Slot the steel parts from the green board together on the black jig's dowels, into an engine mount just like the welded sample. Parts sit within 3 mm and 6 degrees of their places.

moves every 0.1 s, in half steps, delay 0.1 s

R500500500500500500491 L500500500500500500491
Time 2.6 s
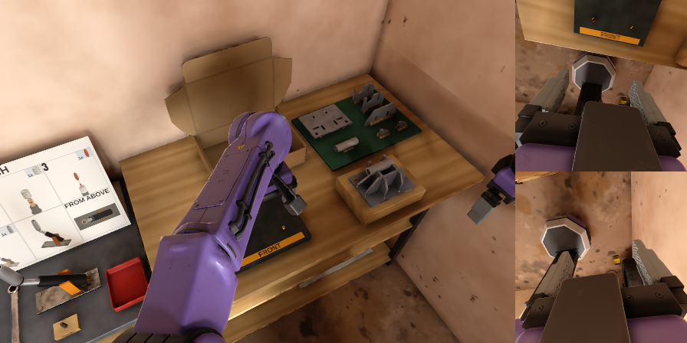C552 R615660345500600500590500543094e669632287 L495647338500600500590500543094e476578258

R492500502 L498500500
R480502506502498500487 L498502502500500500487
R454502515504496502500 L494504504502498500500
R424504527506494504492 L488508508502496500492
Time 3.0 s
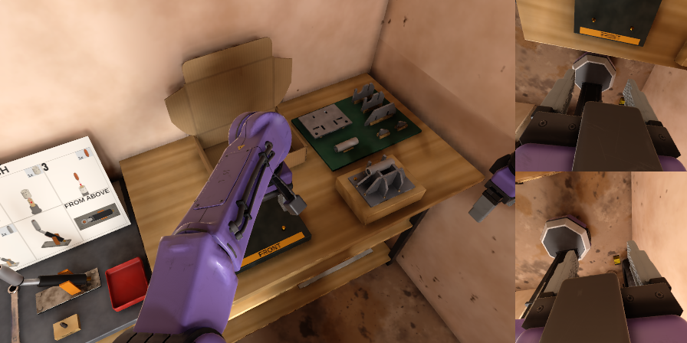C552 R614660345500600500590500543076e668632287 L495647338500600500590500543077e476578258

R393506539510490506500 L482512510502494500500
R373508546512490508491 L476518514502492500491
R361508550512488510500 L470522518504490500500
R355508552512488510492 L464526522506488500492
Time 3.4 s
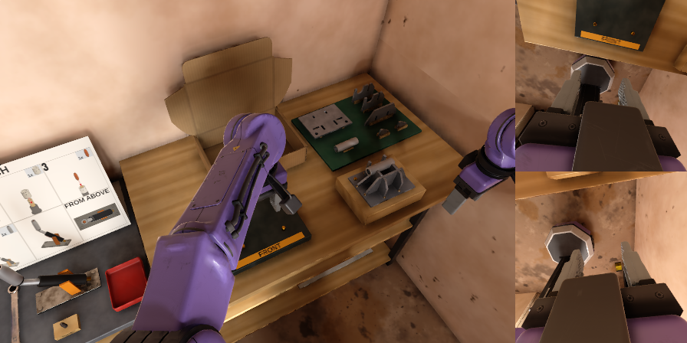C552 R598661351497600505588500548059e664627296 L492649340500600501589500546060e476579258

R353508552514486510500 L460528525506488502500
R353508552514488510491 L456530527506486502491
R351508552514488512500 L454534529506486502500
R351508552514488512492e407472573 L454534529508484502492
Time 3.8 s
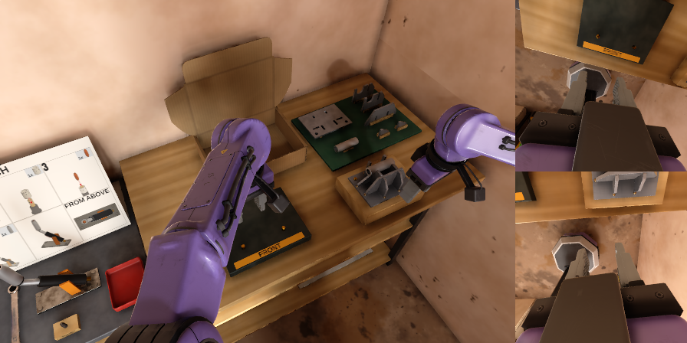C552 R576662360492599510585501553042e653618309 L486654344499600504585499552043e474582260

R351508552514486512500e401480569 L452536529508484502500
R351508552512486512491e397488563 L452534529508484502491
R351508550512488512500e393492557 L454534527506486502500
R351508550512488512492 L456532527506486502492
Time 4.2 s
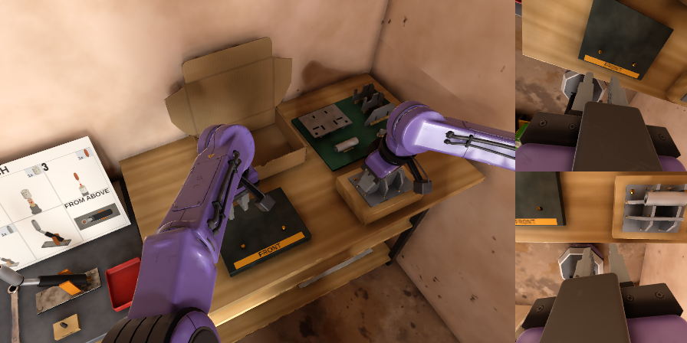C552 R553663368486598516581502559025e638614321 L479660349498600508581497559026e473585263

R351508550512488512500 L460528525506488502500
R353508550512488512492 L464524524506488502492
R357506550512488512500 L472522518506490500500
R365506546512488512491e390516521 L476516514504492500491
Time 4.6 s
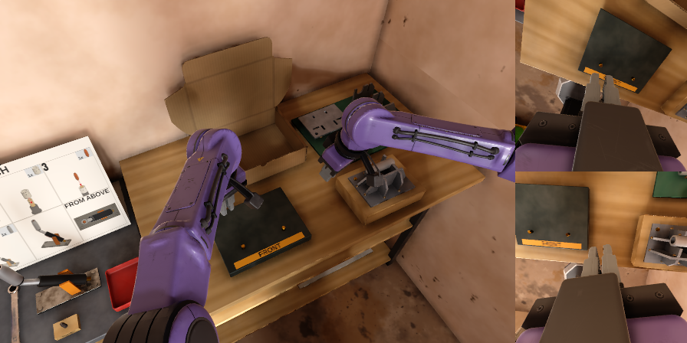C552 R530665376480596519576503564009e620613328 L472664353496599510576496564009e472589265

R387504539510490512500e406520515 L482514510502494500500
R416504529508492510500 L488508508502496502500
R448502519 L494504506
R474500510
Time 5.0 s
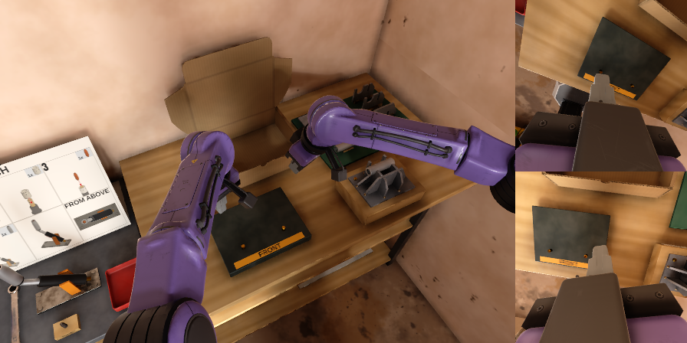C552 R513666382474594522573504569000e603615331 L469666355496599511574496567000e471592266

L500500500
hold
hold
hold
B500500499
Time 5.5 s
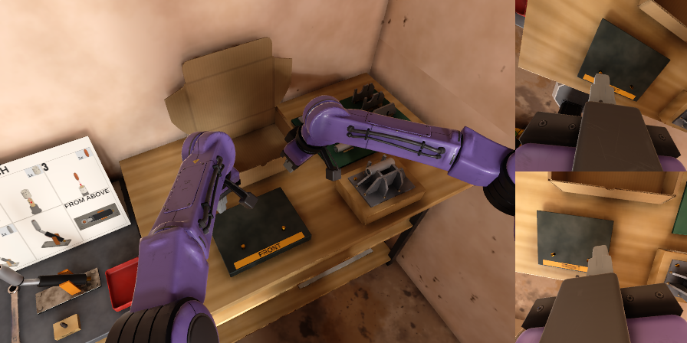C552 R511666382472593523572504569000e600615331 L469666355495599512574496567000e471592267

B500500494
R500500500 B500500484
B500500472
R504500502 L504500502 B500500460
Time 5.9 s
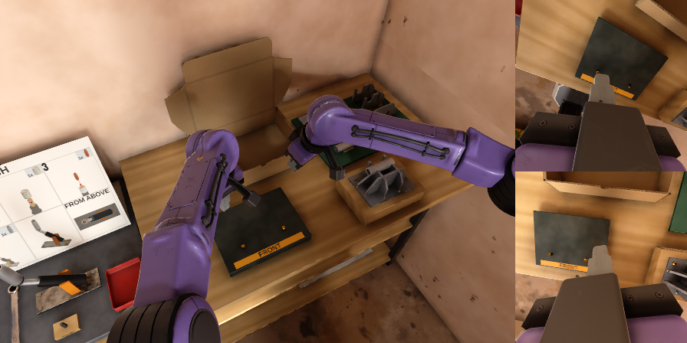C552 R514666383473593524574504567000e602615330 L472666357496599512576496565000e472592268

R506500502 B500500450
B500500441
R504500500 L504498500 B500500433
B500500426
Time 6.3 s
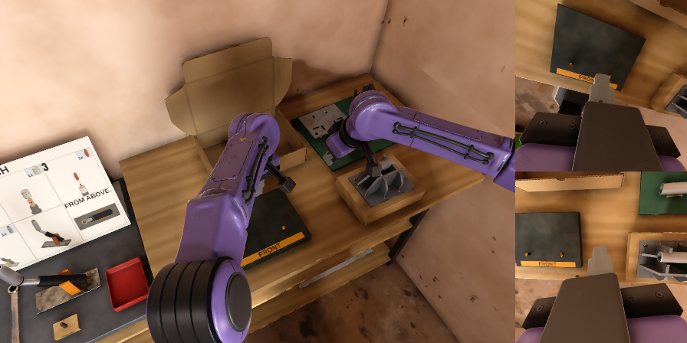C552 R539666388477593528583504556000e617615323 L494667367497599512584496554000e479592278

B500500421
R504498498 B500500417
L502500500 B500500414
L502500500 B500500413
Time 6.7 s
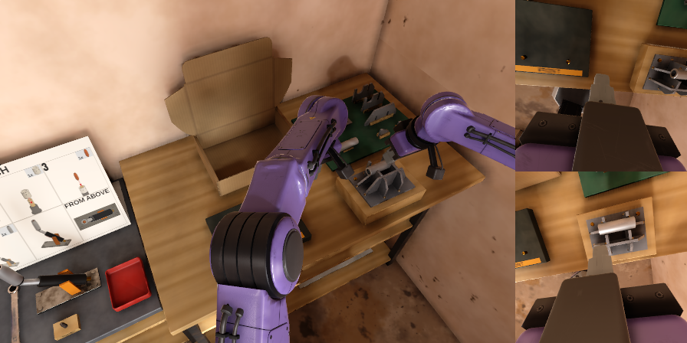C552 R577666386483593532593504536000e638615307 L528666377500599513594496534000e494592293

B500500414
B500500416
B500500420
R498500500 B500500425
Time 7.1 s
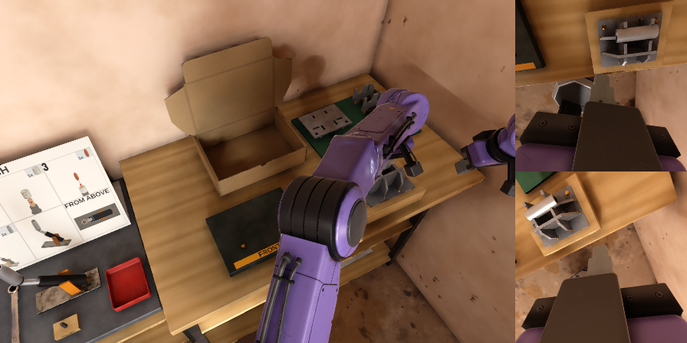C552 R617666376491593535599504513000e657615284 L567666378503599512599496511000e514592305

B500500433
B500500441
L496500500 B500500450
B500500459
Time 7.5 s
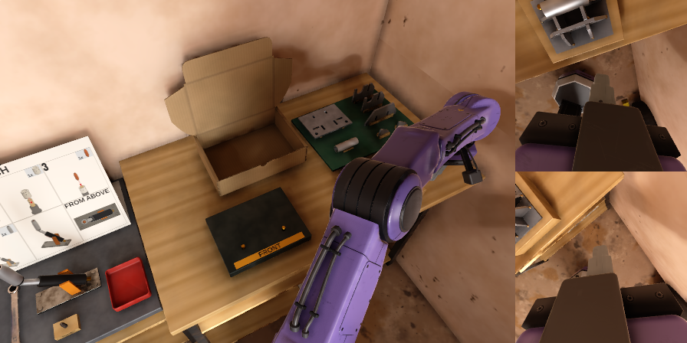C552 R645666362498593536600504495000e668615263 L596666373505599512600496492000e531592311

R496500502 B500500470
L496498502 B500500482
hold
R494500502 L494500502
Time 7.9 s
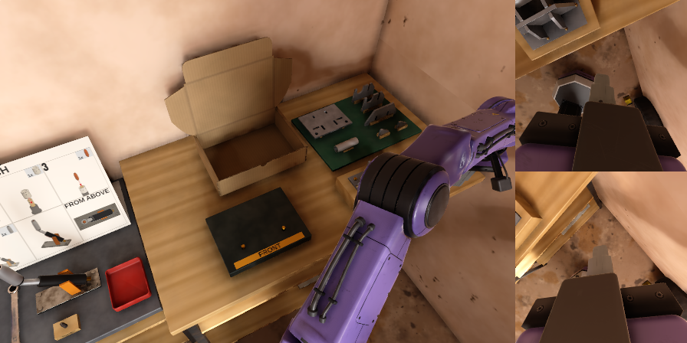C552 R655666354500593536599505487000e672615252 L608666369506599511599496485000e540592312

hold
hold
R500498500
hold
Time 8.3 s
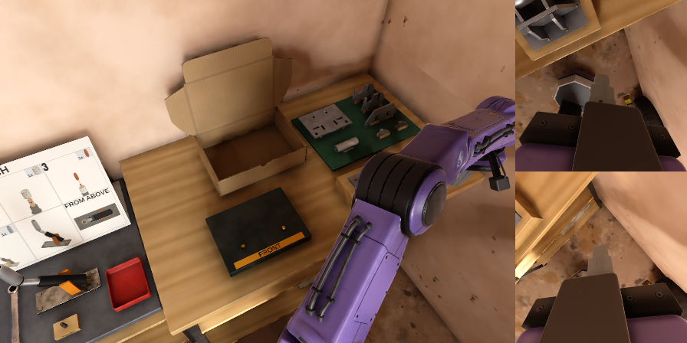C552 R654666355501593536599504488000e672615253 L607666369506599511599496485000e540592312

hold
hold
B501500501
B507500507
B517500517
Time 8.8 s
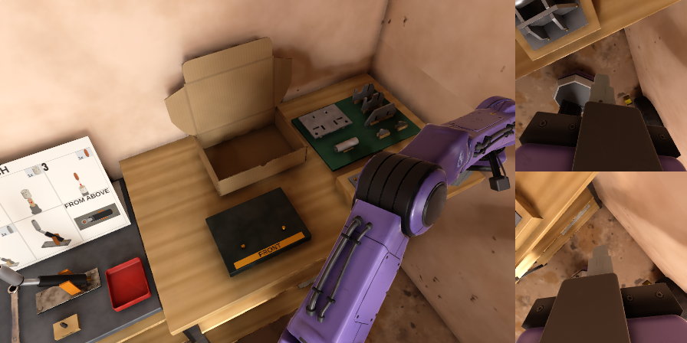C552 R654666355501593536599504488000e671615253 L607666369506599511599496485000e540592312

B530501529
R498506510 L498506510 B541501540
B550502549
B558503556
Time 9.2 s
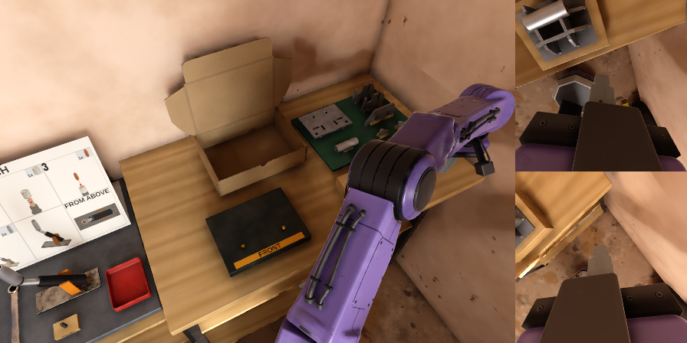C552 R649665370498593537600504495000e673615270 L600666381505599512600496492000e537592320

L496500502 B564504563
R496500502 B568504566
B570504568
B571504568
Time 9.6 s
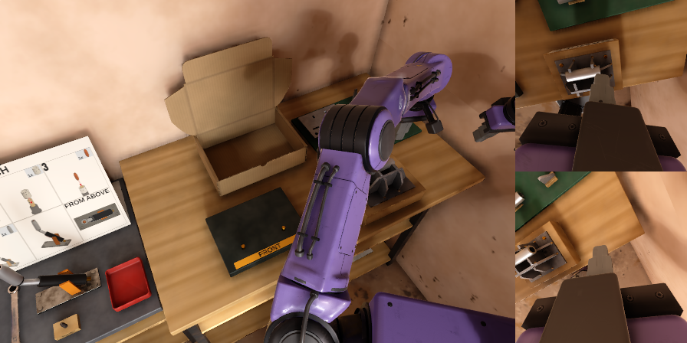C552 R633666403493593536599504509000e671615313 L583666407503599513600496507000e528592339

B569504567
B564504563
R498496496 B558503557
B550503548
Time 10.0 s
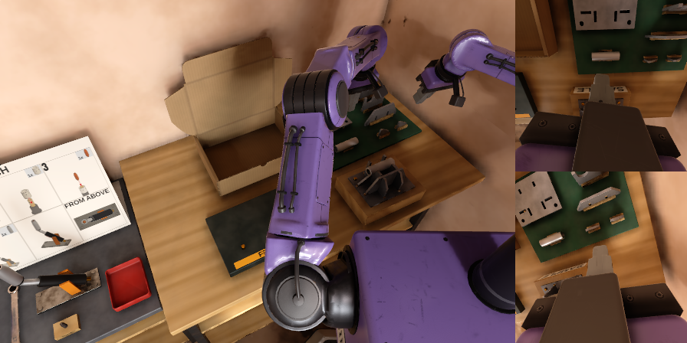C552 R602667445485593533595504530000e660615359 L553667439501599512596496527000e515592358

R502494494 B541502538
B530501528
L504496496 B518501516
R506496494 L506496496
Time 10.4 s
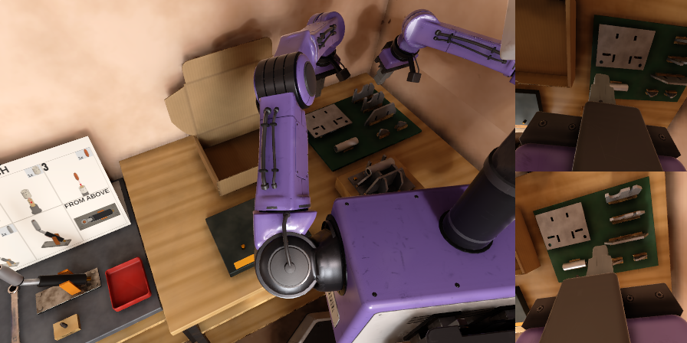C552 R581666466482593531591504540000e649615386 L533667453500599512592496538000e506592369

hold
hold
L502498498
hold
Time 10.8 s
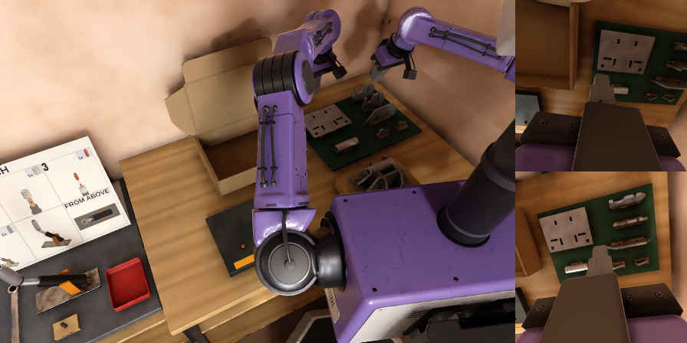C552 R580666466481593531591504541000e648615389 L532666454499599513592496539000e505592370

hold
R500500500
hold
hold
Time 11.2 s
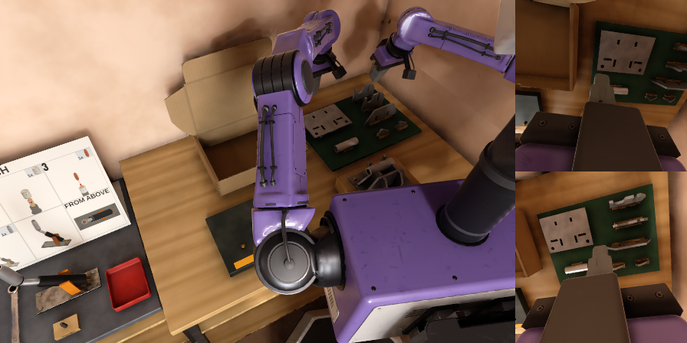C552 R580666467481593531591504542000e648615389 L532667454499599513592496539000e505592370

hold
hold
R500502500 L500502500 B500500500
R500512500e500512500 L500512500e500512500
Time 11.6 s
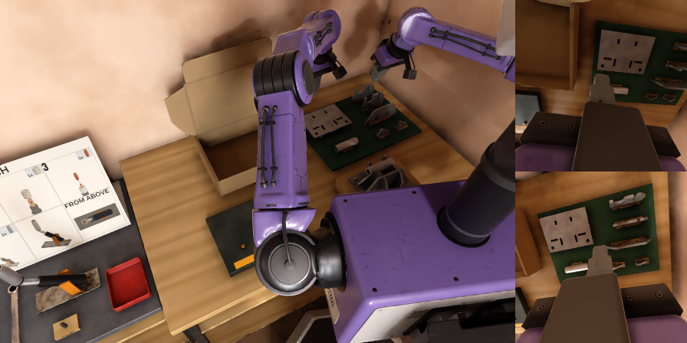C552 R580666467481593531591504542000e648615389 L532667454499599513592496539000e505592370

R500530498e500530500 L500530498e500530500
R500550500e500548500 L500550500e500548500
R500564500e500558500 L500564500e500558502
R500566502e500560500 L500566502e500560502
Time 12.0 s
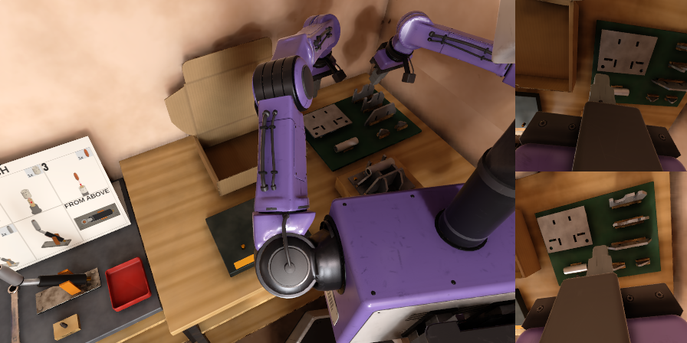C552 R580670466481593531591504542000e648619389 L532670454499599513592496539000e505595370

R500562500e500558500 L500562500e500558500
R500548498e500554500 L500548500e500554498
Re500538500 L500530498e500538498
hold
